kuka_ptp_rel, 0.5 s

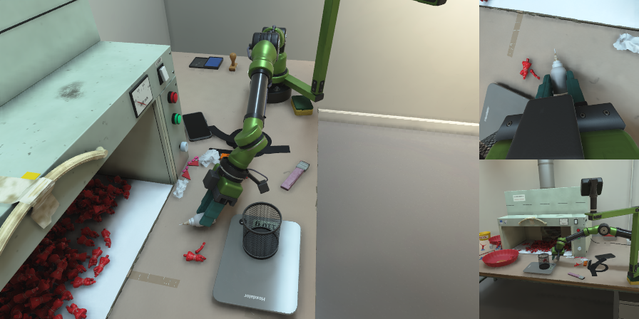R joints -46 69 1 44 -53 56 73, 537 431 34, 59 -2 -80, -28 -94 -18, 29. Camera 714 863 615, -41 -63 -66, -83 55 -1

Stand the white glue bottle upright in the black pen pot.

PTP_REL {A1 2.30, A2 -19.85, A3 4.54, A4 31.65, A5 -3.97, A6 -16.75, A7 1.07}
GRIP(26.5)
